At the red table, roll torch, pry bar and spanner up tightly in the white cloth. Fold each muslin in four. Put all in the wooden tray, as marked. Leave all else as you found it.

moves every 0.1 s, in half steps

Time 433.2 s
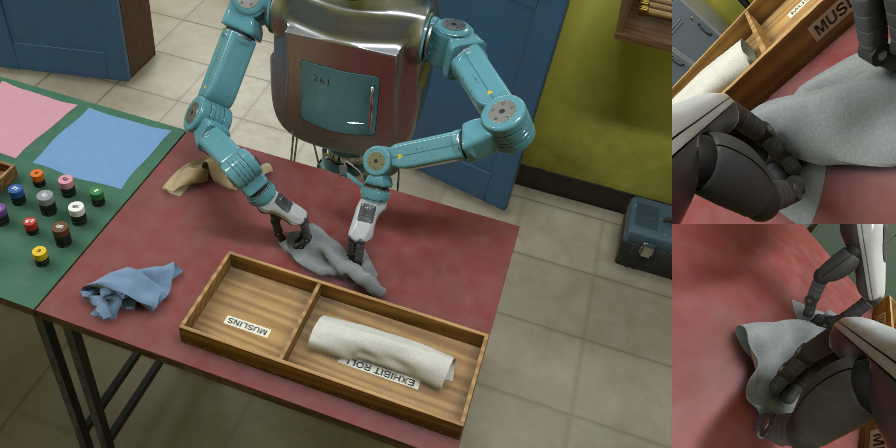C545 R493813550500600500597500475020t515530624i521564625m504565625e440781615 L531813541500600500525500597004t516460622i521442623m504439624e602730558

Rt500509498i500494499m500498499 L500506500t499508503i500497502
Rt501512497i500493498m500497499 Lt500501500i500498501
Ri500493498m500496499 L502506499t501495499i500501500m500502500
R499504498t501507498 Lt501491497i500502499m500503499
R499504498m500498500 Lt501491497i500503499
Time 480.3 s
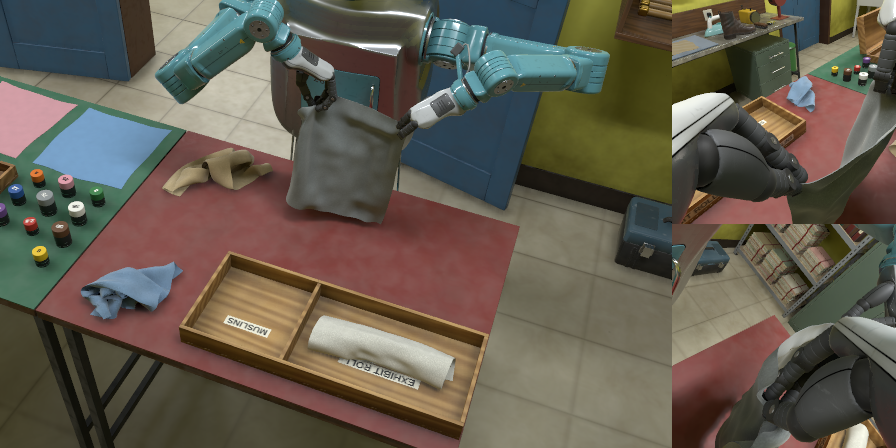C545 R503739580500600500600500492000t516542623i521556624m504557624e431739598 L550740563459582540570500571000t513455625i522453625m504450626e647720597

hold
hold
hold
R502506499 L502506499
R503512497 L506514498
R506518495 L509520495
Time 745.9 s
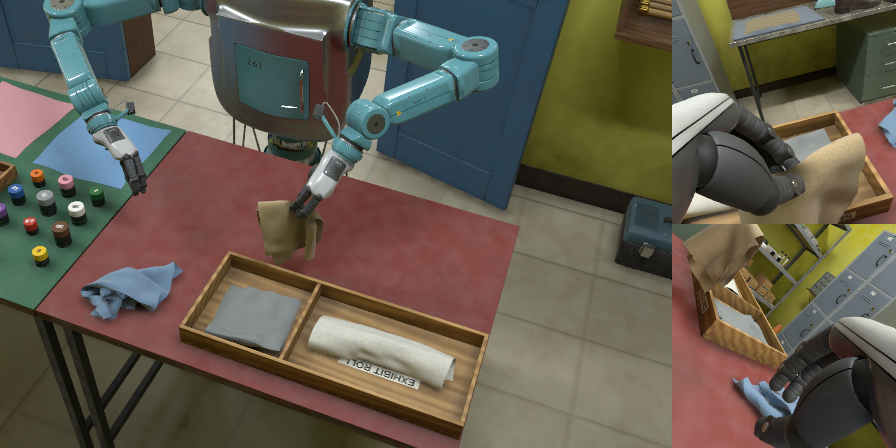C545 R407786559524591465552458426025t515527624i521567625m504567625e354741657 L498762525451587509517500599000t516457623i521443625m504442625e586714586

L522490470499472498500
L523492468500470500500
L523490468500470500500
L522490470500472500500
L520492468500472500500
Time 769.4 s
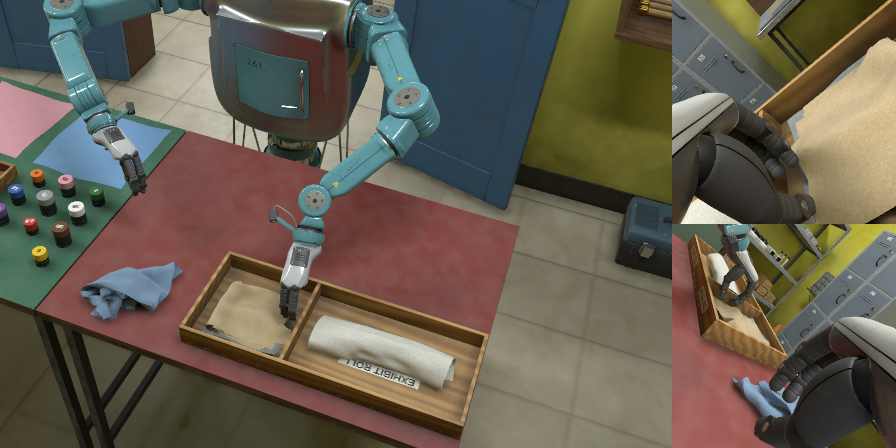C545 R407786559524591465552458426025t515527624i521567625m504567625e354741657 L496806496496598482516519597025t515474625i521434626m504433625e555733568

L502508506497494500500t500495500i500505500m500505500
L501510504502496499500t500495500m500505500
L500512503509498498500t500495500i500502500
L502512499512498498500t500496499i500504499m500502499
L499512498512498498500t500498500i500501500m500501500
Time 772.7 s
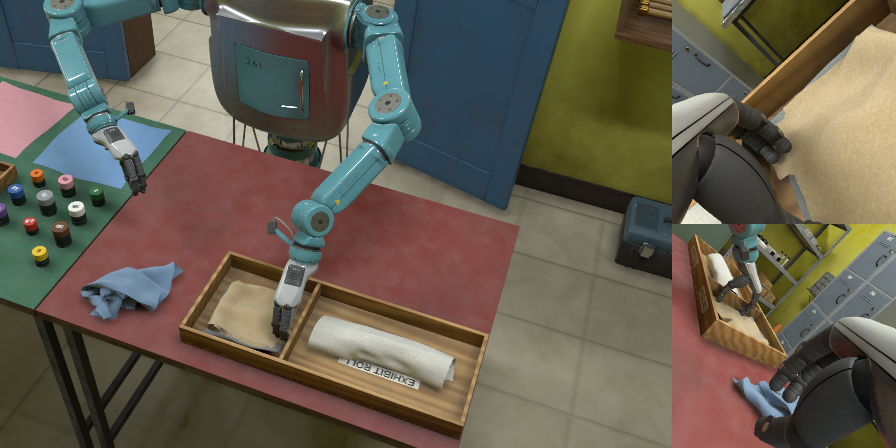C545 R407786559524591465552458426025t515527624i521567625m504567625e354741657 L494810490499600497526503597070t515498623i521413625m504413626e545736567

L498504494
L498504494500502500500t500506500i500495500m500495500
L498504494m500496500
L499504493t500505500i500495500m500494500
L498504494502500499500
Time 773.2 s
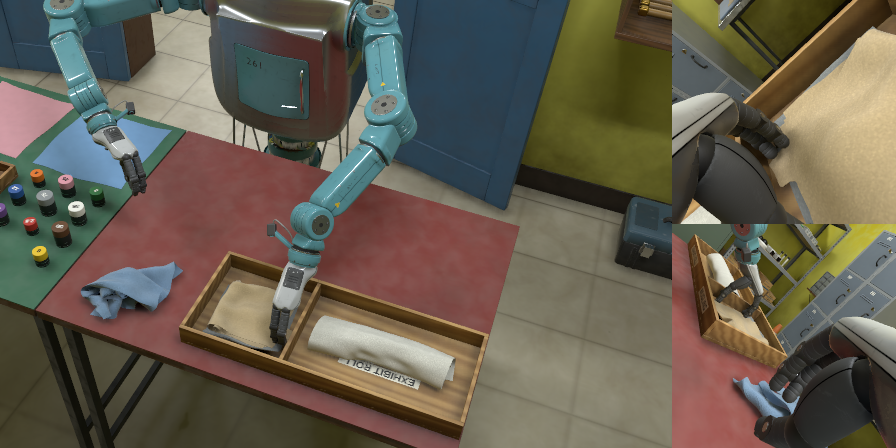C545 R407786559524591465552458426025t515527624i521567625m504567625e354741657 L494810489499600497527503596083t515505624i521407625m504407626e543737567

L498502494t500504500i500496500m500496500
L499502496500502500500t500502500
Li500498500
L500504497t500500501i500498500
Lt500499501
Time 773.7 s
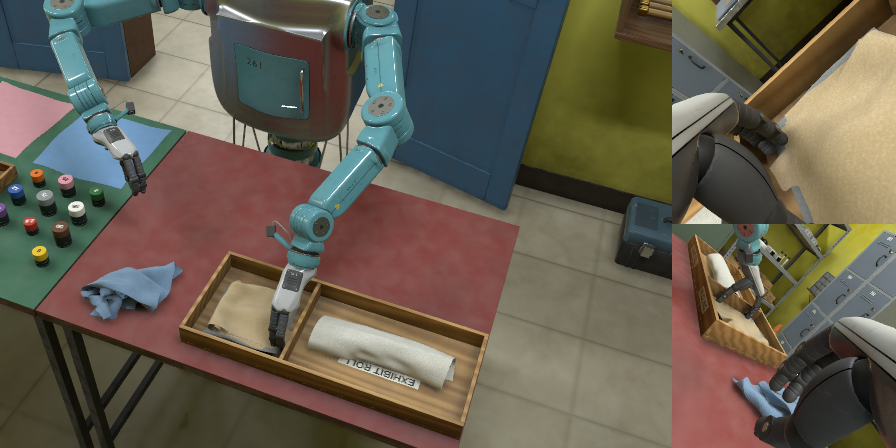C545 R407786559524591465552458426025t515527624i521567625m504567625e354741657 L493810488500600498528502596090t515508624i521403626m504403626e542738567

Lt500498501
Lt500496501i500501500
Lt500490502i500505501m500502500
Lt500484502i499510501m500505500
L502504499t500481502i499511501m500506500
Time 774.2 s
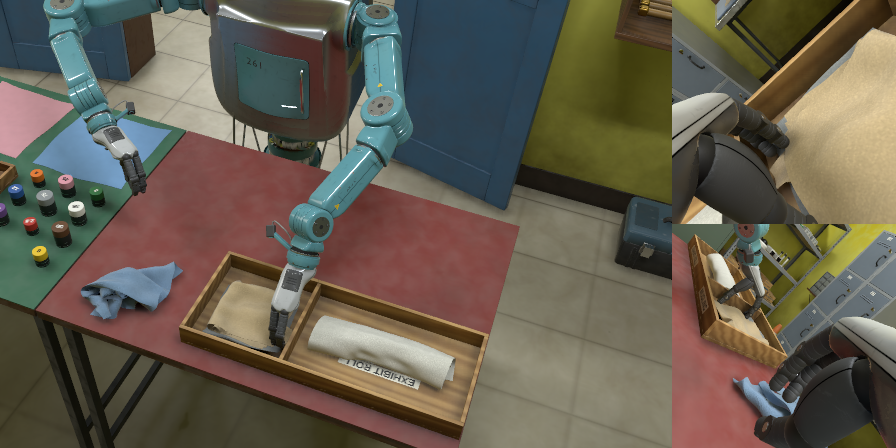C545 R407786559524591465552458426025t515527624i521567625m504567625e354741657 L493810488500600498528502596077t515500626i521409627m504406626e542738567

Lt501485501i500507501
Lt501492500i500502500
Lt501499499i500498499
Lt500502499i500497499
Lt500503499
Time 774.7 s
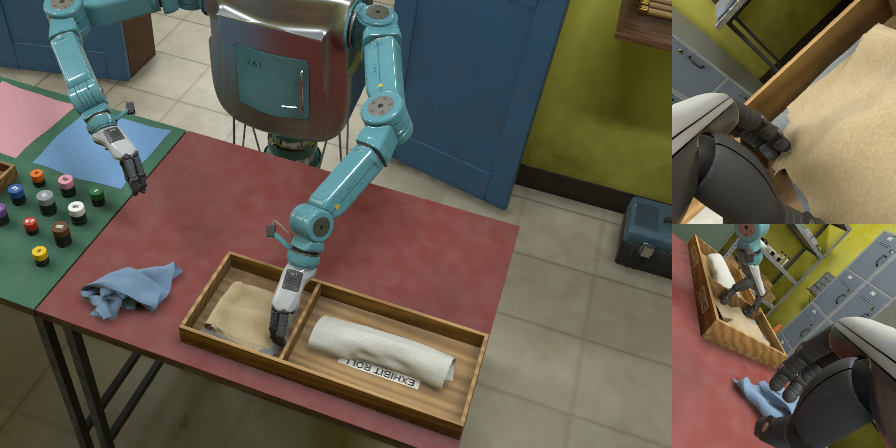C545 R407786559524591465552458426025t515527624i521567625m504567625e354741657 L493810488500600498528502596069t515494625i521411626m504409626e542738567

L500498500t500503500i500497500m500498500
L500492500t500505500i500496500
L502484499t500507499i500494499m500495499
L500478497t500503499i500497499m500498500e503480500
L500476497496500498500
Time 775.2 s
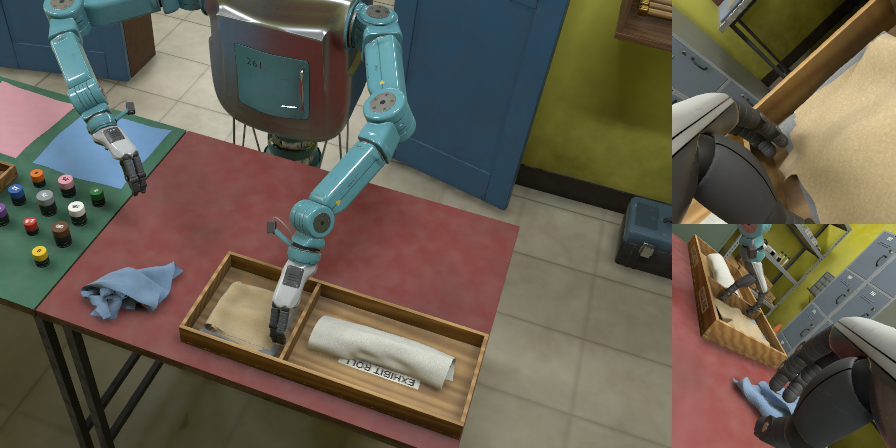C545 R407786559524591465552458426025t515527624i521567625m504567625e354741657 L494807488500600497528502596080t515500624i521406625m504405625e543736567

L499480498496502495500i500502500m500503500
L502484499494502492500t500499500m500501500
L502484496491502492500t501493501i500505501m500502500
L502486496491502492500t500496500i500504500m500504500
L502488496492504491500t500496500i500504500m500505500
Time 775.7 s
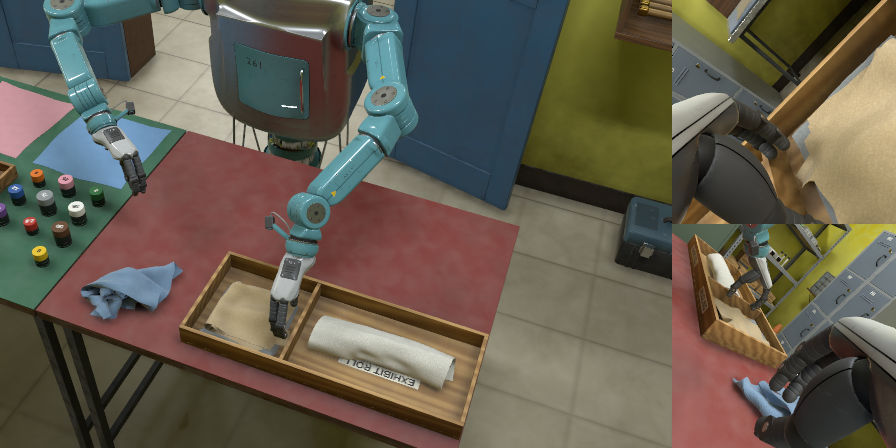C545 R407786559524591465552458426025t515527624i521567625m504567625e354741657 L494802487506599491530507595070t515496625i521411626m504409625e543732567

L500488497492504491500t500498500i500503500m500505500
L500488497492504491500t500497500i500504500m500505500
L500490497494502492500t500497500i500504500m500505500
L500494497495502494500t500497500i500504500m500504500
L500496497t500497500
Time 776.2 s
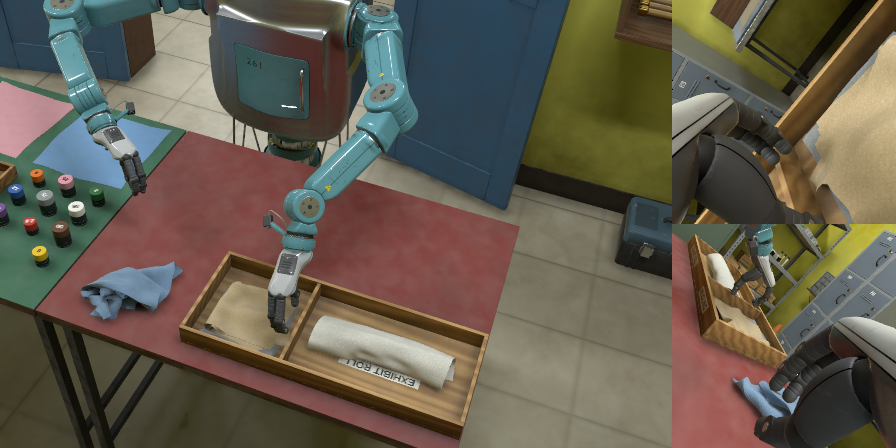C545 R407786559524591465552458426025t515527624i521567625m504567625e354741657 L495800486513598485533510594061t515492625i521416626m504416625e543730567

L502498499t500499500i500501500
Lt500493500i500504500m500503500
Lt500498500i501500500m500501500
Lt500495500i500504500m500502500
L499500498497500500500t500501500i500501500
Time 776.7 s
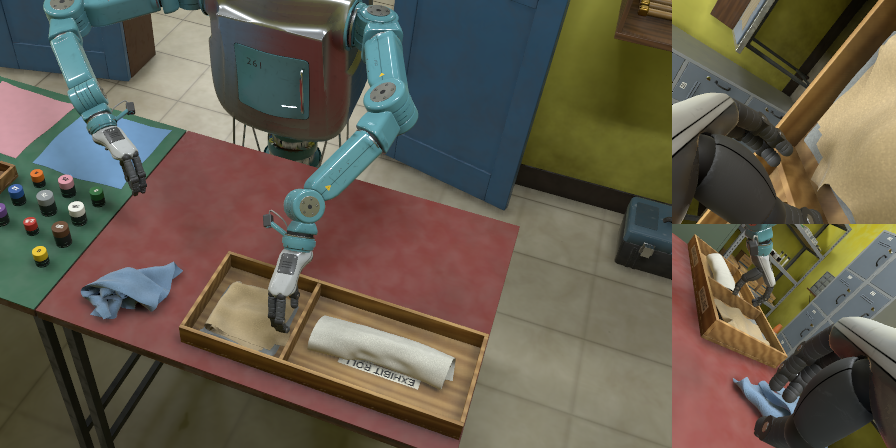C545 R407786559524591465552458426025t515527624i521567625m504567625e354741657 L495800485513598484533510594053t515487625i521419626m504418625e543730567

L497502497494502499500t500500499i500500499
L498504494492506499500t500501500i500501500
L497506493489510499500t500495500i500504500m500502500
L495506491487510500500t500498500i500502500
L494508489486510498500t500498500i500501500m500501500
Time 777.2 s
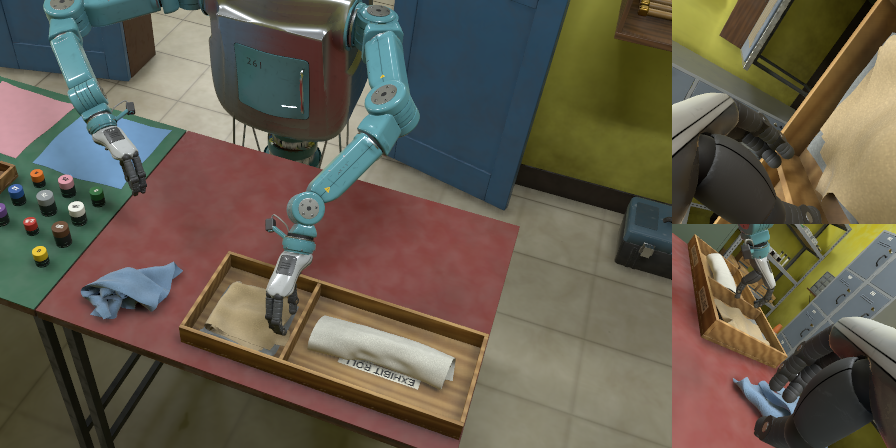C545 R407786559524591465552458426025t515527624i521567625m504567625e354741657 L494800483512596474539519590049t515485624i521422625m504420625e544731567

L494508489486512498500t500493499i500504499m500503499
L494508489486512498500t500496500i500505500m500505500
L495508491487510500500t500496500m500505500
L498512491487508500500t500497500i500504500m500504500
L498514491490508500500t500496500i500504500m500505500
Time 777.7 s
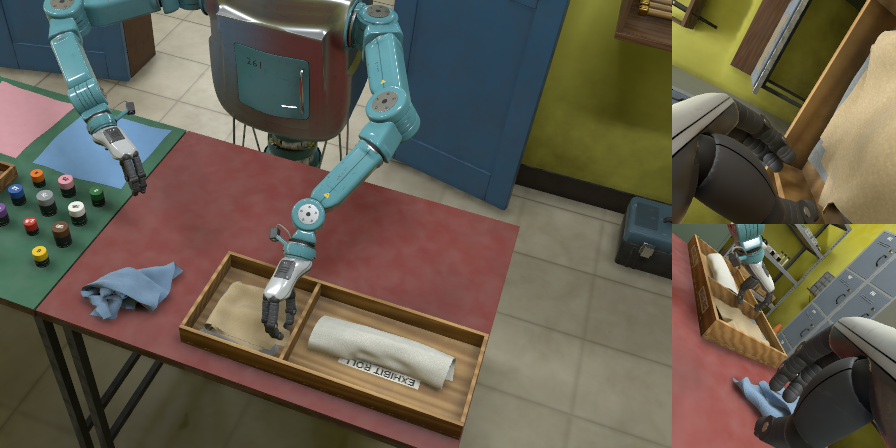C545 R407786559524591465552458426025t515527624i521567625m504567625e354741657 L493803480511592462548529583038t515480624i521428625m504426625e544735567

L499516493493506501500m500505500
L498516494493506501500t500497500i500503500m500505500
L499516493493504501500t500499500i500501500m499500500
L501514494493504501500t500494499i500504499m500501499
L500514497496504501500t500497500i500502500m500502500
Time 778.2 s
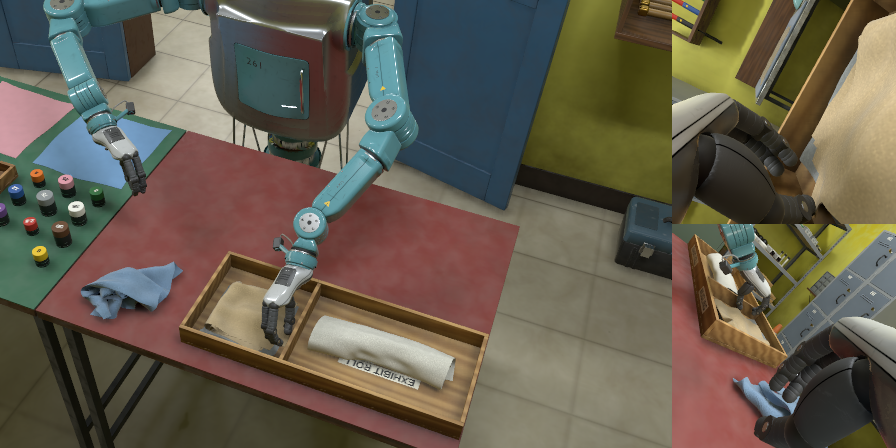C545 R407786559524591465552458426025t515527624i521567625m504567625e354741657 L492807478508590456551534579028t516475624i521432625m504430625e544740567

L500508497t500496499i500502500
L499504498t499501501i500499501m500500501
Lt500498500i500501500m500501500
Lt500492498i500505499m500503499
Lt500501500i501500500m500501500
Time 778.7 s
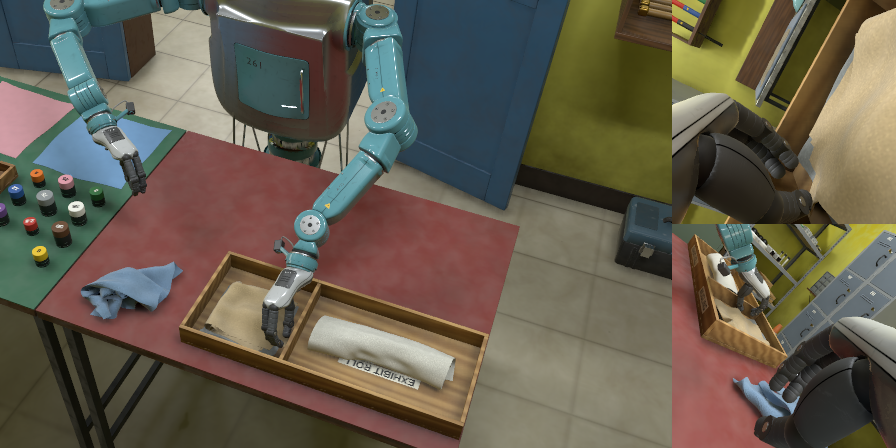C545 R407786559524591465552458426025t515527624i521567625m504567625e354741657 L492808478508589456552534578020t516469623i521435625m504434625e544741568

Lt500502500i500499500
Li500497501
L500502500
hold
L500504500t500501501
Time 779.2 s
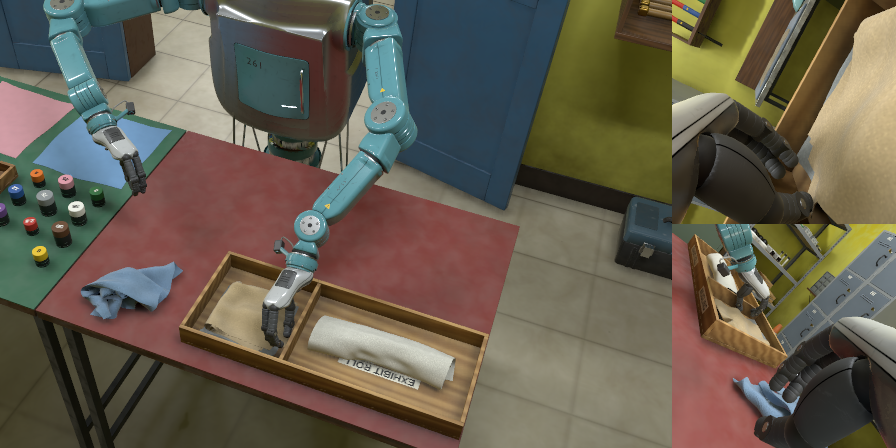C545 R407786559524591465552458426025t515527624i521567625m504567625e354741657 L492808478508589456552534578025t515473624i521433626m504433625e544742568

hold
L500504500
hold
L500504500
hold
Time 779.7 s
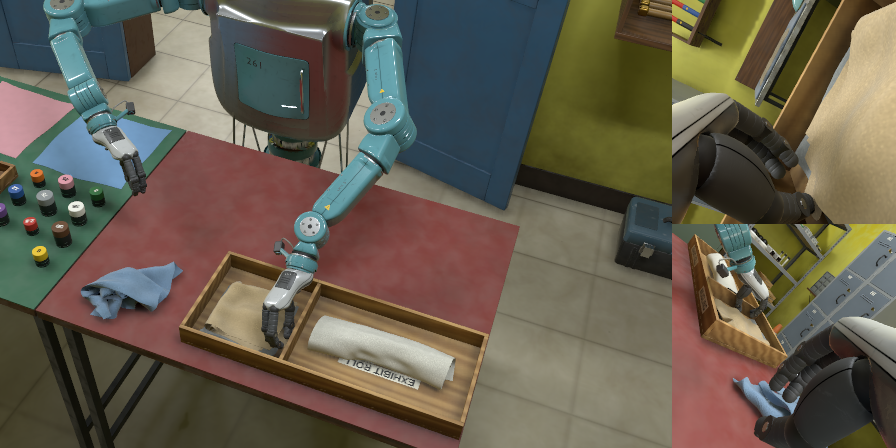C545 R407786559524591465552458426025t515527624i521567625m504567625e354741657 L492809478508589456552534578026t515474625i521433626m504433625e544742568

L500504500
hold
L500506500
hold
L500504500t500501500
Lt501500500i500501500m500501500
L500504497498502501500
L499504496t501499500i500502500m500502500
L498504494498504501500t501496499i500503499
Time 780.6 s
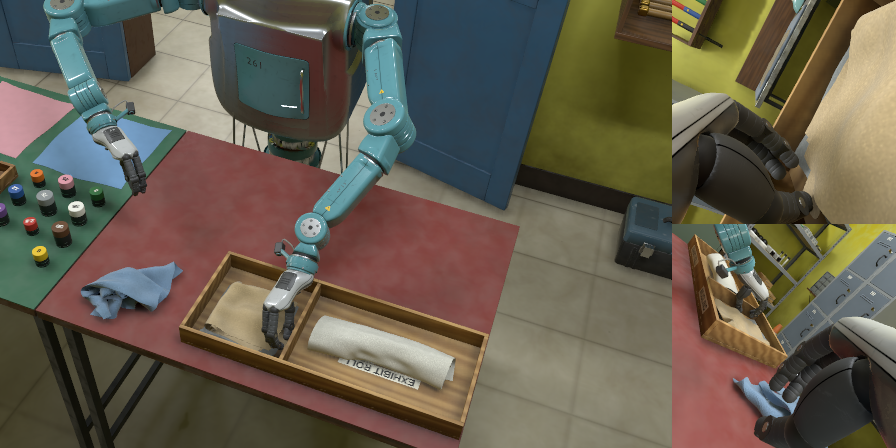C545 R408786559524591465552458426025t515527624i521567625m504567625e354741657 L492809477507589455552535578023t515472624i521434626m504434625e544743568

L495504494t501492498i500506498m500502499
L498504494500504500500t501489497i500508498m500503499
L496502495i500505499
L498500494497502500500t501491498i500506499m500503499
L498502494497504500500t499506503i500497502m500501501
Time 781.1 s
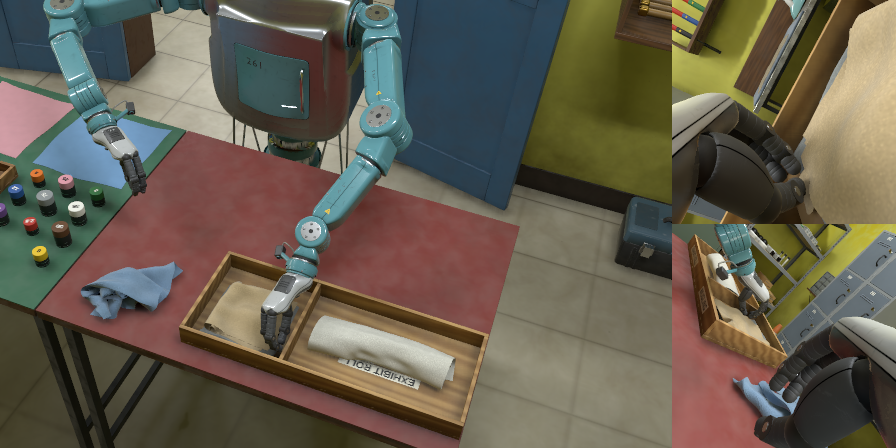C545 R407786559524591465552458426025t515527624i521567625m504567625e354741657 L491810476506589454555536576004t516460621i521443623m504438624e542744568

L498504494498504501500t500504502i500498501m500500501
L498504494498504501500t500499500i500502500m500502500
L496506495t500504501i500499500m500499500
L498506494500502500500t500503502i500500501m500502501
L498504494500504500500t500503501i500498500m500500501
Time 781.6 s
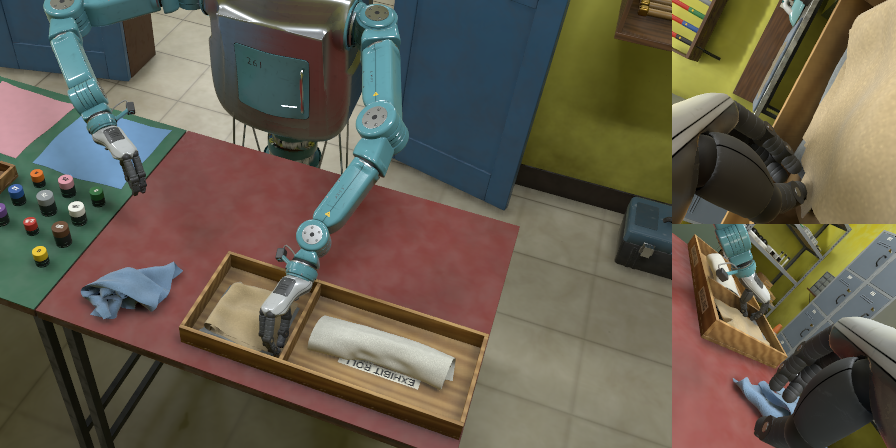C545 R407786559524591465552458426025t515527624i521567625m504567625e354741657 L490810475503588453557537574009t515463623i521440625m504439626e540745568

L498506494498504501500t500503501i500500501m500501500
L498506494t500501500i500501500m500501499
L498506494500502500500t501497499i500504499m500503499
L498504494500504500500t501503501i500501500m500501500
L498504494498504501500t501498500i500504499m500502500
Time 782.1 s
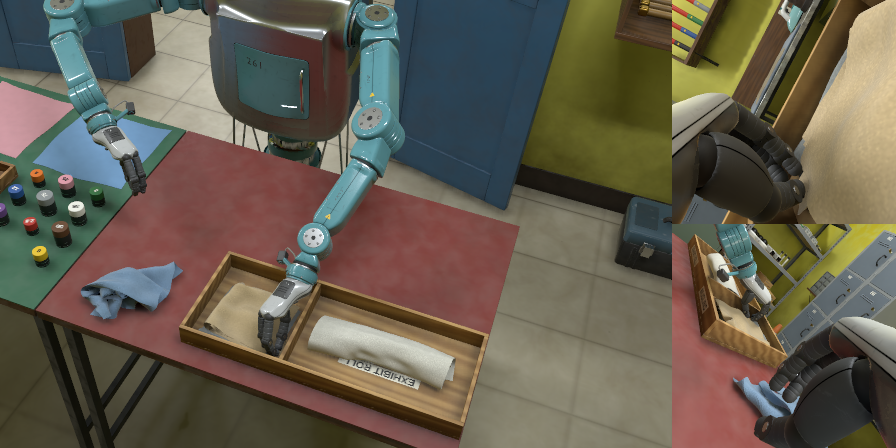C545 R407786559524591465552458426025t515527624i521567625m504567625e354741657 L490810473502588453559537572005t515462623i521442625m504441625e538746568

L499502496t502492498i500507498m500503499
Lt502487495i499510496m500505498
Lt502490496
Lt501494498i499505498
Lt501497499i500504499
Lt501498500i500503500m500499501
Lt500508503i501496502m500497502
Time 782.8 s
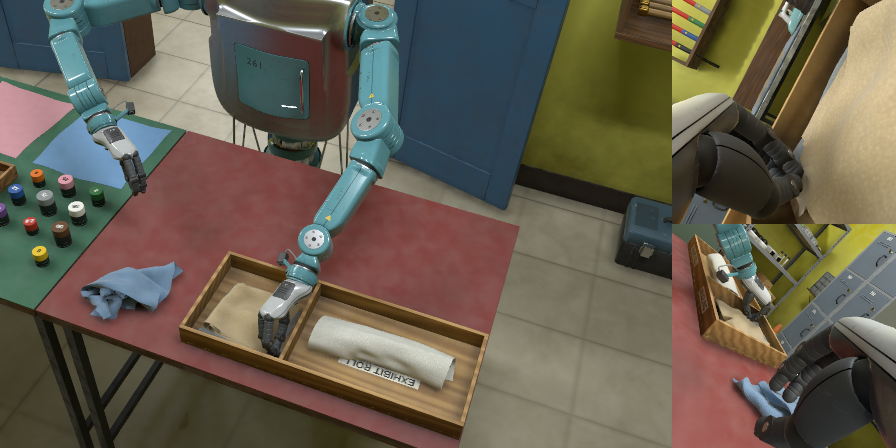C545 R407786559524591465552458426025t515527624i521567625m504567625e354741657 L489811473501588452559538571000t515456621i521446624m504445623e537747568

hold
hold
Lt501506502
Lt501506502
Lt501507502
L501500502t501508502i500498500m500498500
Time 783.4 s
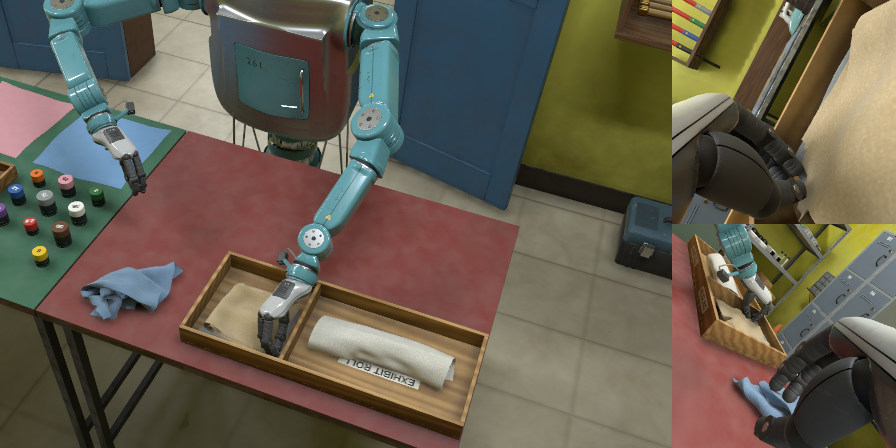C545 R407786559524591465552458426025t515527624i521567625m504567625e354741657 L489810473501588452559538571004t515461624i521443626m504443625e537747568

L501496502i500500499m500500501
L500492503t501512501i500496500m500496500
L499488506t501508501i500499500m500499500
L499486508504498502500t501510500i500495500m500495500
L500486510511494507500t500500499i500498500m500498500
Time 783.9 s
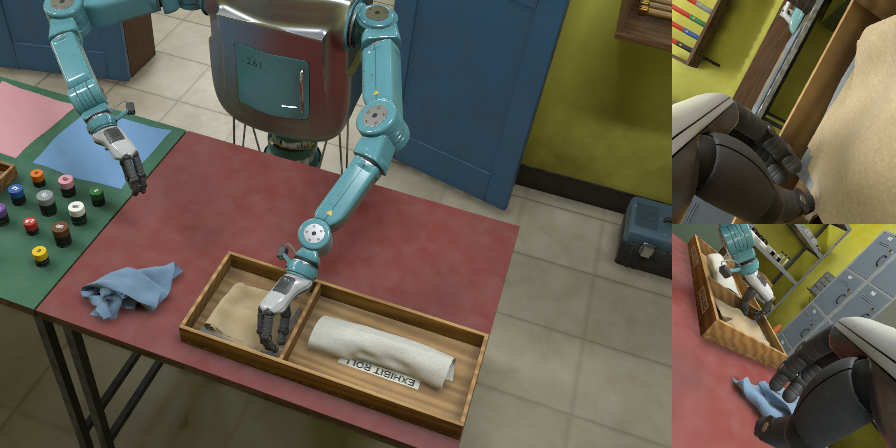C545 R408786559524591465552458426025t515527624i521567625m504567625e354741657 L489807474501589454558537573020t516474625i521439625m504439625e540744568

L502488512516488510500t499501499i500494500m500494500
L504490512520486512500t499497499i500497500m500497500
L503492513521484514500t500503500i500494500m500494500
L503494516523484515500t500501500i500497500m500497500e506480498
L504496517524484514500t500505500i500494500m500494500e510490500
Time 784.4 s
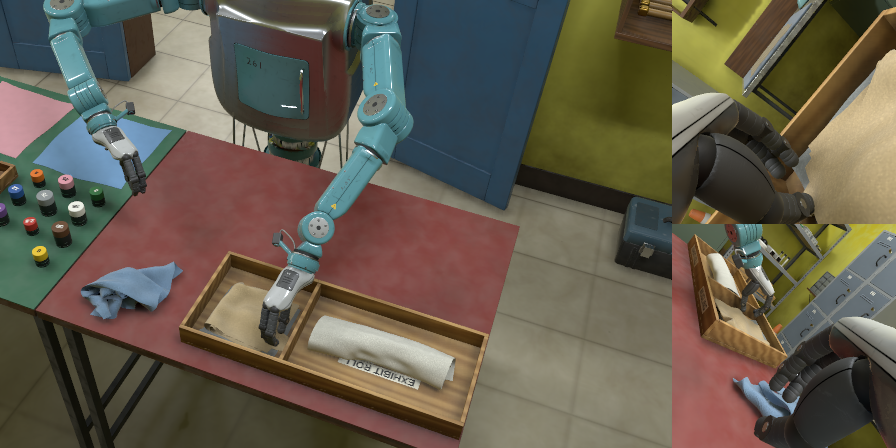C545 R407786559524591465552458426025t515527624i521567625m504567625e354741657 L490806479494596471543529586027t515474624i521432625m504432625e541736567

L505496516524484514500t500502500i500497500m500497500e513496500
L503494516524484514500t500505500i500495500m500495500e511498501
L504496515524484514500t500503500m500497500e510498500
L506496513523484515500t500506500i500495500m500495500e508496501
L504496515523484515500t500503500
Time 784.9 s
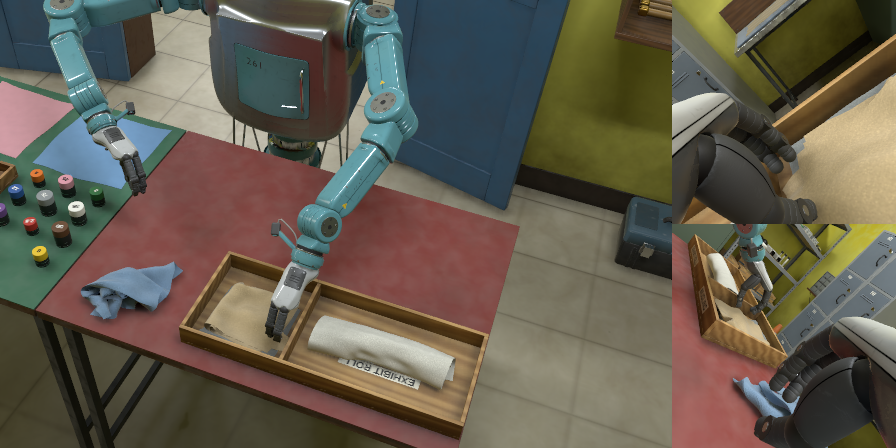C545 R407786559524591465552458426025t515527624i521567625m504567625e354741657 L491804483484598490527514595039t515480624i521426625m504426625e544735567

L501496514520486512500t500505500i500496500m500496500
L502498512516490510500t500506500i500495500m500495500
L503498507509494505500
L503500503504498502500m500497500
hold
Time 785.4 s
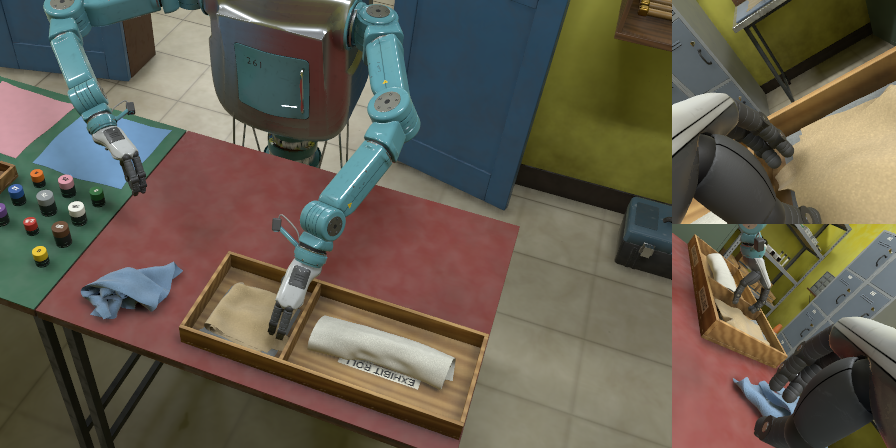C545 R408786559524591465552458426025t515527624i521567625m504567625e354741657 L491804486479598499520505598051t515486624i522420625m504420626e545735567

hold
hold
L500502500500498500500
L501506502
L501510502500496500500
L503512500502496499500
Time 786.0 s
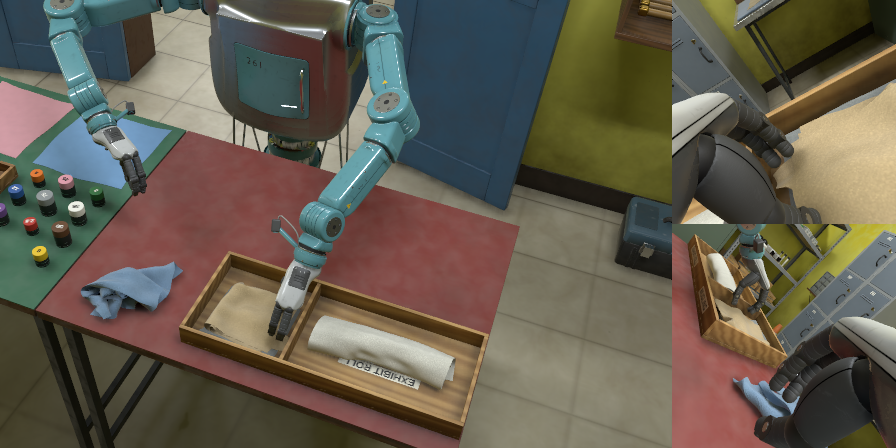C545 R407786559524591465552458426025t515527624i521567625m504567625e354741657 L491805486479598499518505598051t515486624i522420625m504420626e545736567

L503514500502494499500
L503514500
L501510502501496502500
L500506500
L500504500500498500500
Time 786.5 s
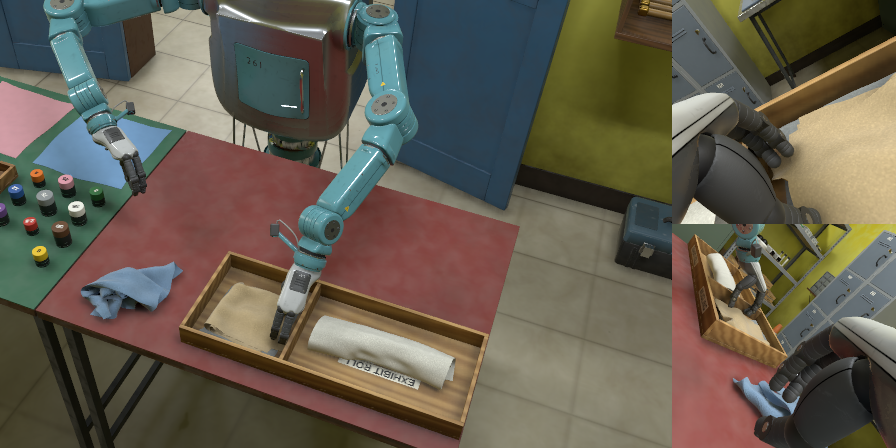C545 R407786559524591465552458426025t515527624i521567625m504567625e354741657 L491808486479598499514504599051t515486624i522420625m504420626e544737567

hold
hold
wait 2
L500502500
L500504500
L500506500
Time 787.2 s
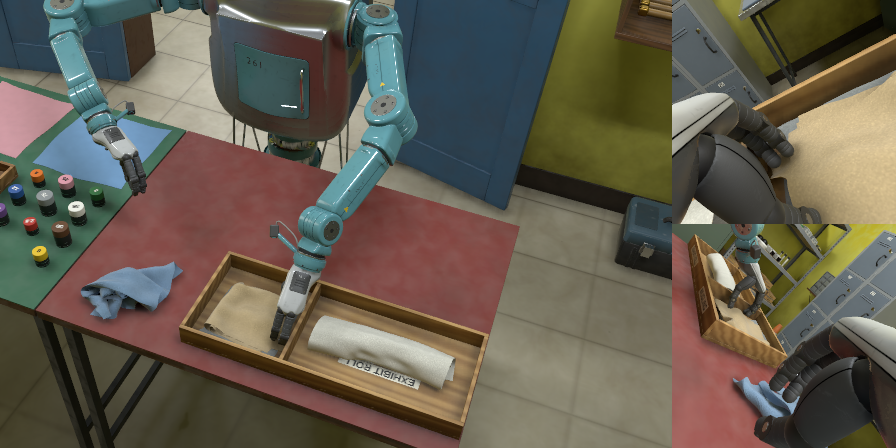C545 R407786559524591465552458426025t515527624i521567625m504567625e354741657 L491809486479598499514504599051t515486624i522420625m504420626e544737567

L500506500
L500506500
L500506500
L500508500
hold
